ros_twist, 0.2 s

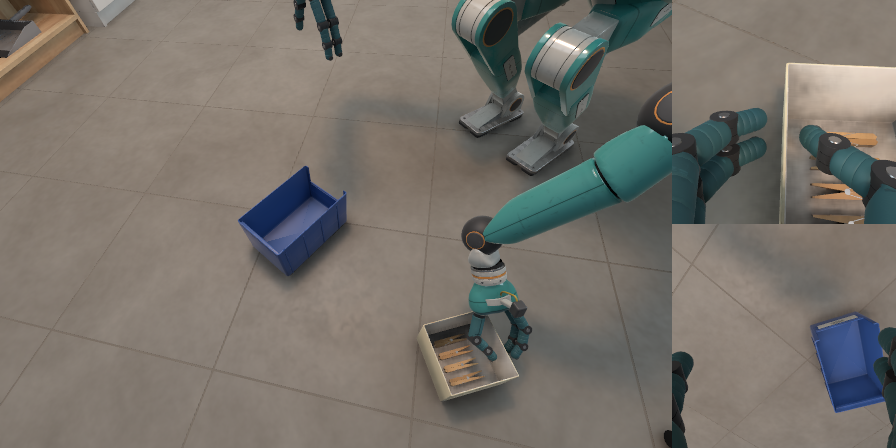R 560 -238 400, 0 0 -100, 0 100 0, 126, tips 0 -75 146, 12 74 147, -12 74 147. L 582 440 77, 23 70 -67, 95 -32 -1, 22, tips 0 20 145, 12 -20 146, -12 -20 146. Camera 896 418 763, -25 -50 -83, -84 53 -6

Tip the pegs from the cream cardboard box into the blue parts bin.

right_twist: {linear: {x: 0.000, y: 0.000, z: 0.000}, angular: {x: 0.00, y: 0.00, z: 0.00}}
right_gripper: {position: 0.126}
right_thumb: {thumb_x: 0.000, thumb_y: 0.000, thumb_z: 0.000}
right_index: {index_x: 0.000, index_y: 0.000, index_z: 0.000}
right_middle: {middle_x: 0.000, middle_y: 0.000, middle_z: 0.000}
left_twist: {linear: {x: -0.002, y: 0.002, z: -0.014}, angular: {x: 0.00, y: 0.00, z: 0.00}}
left_gripper: {position: 0.016}
left_thumb: {thumb_x: 0.000, thumb_y: 0.000, thumb_z: 0.000}
left_index: {index_x: 0.000, index_y: 0.000, index_z: 0.000}
left_middle: {middle_x: 0.000, middle_y: 0.000, middle_z: 0.000}
